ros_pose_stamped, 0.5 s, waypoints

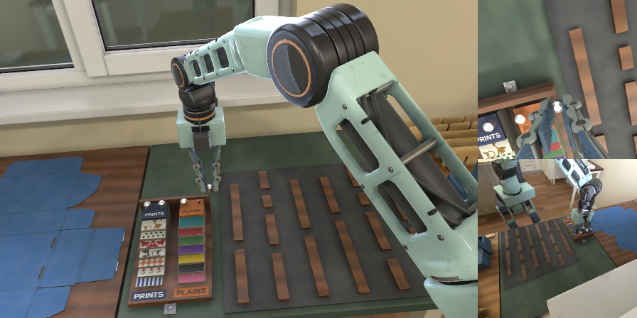R 636 123 113, 0 0 -100, -34 -94 0, 15. Camera -15 299 703, 73 -28 -62, -40 -91 -5
pose: {position: {x: 0.6356, y: 0.1234, z: 0.1129}, orientation: {x: -0.985, y: 0.172, z: 0.000, w: 0.001}}
gripper: {position: 0.0147}

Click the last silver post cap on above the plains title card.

pose: {position: {x: 0.6327, y: 0.1557, z: 0.1008}, orientation: {x: -0.985, y: 0.172, z: -0.002, w: 0.002}}
gripper: {position: 0.0088}
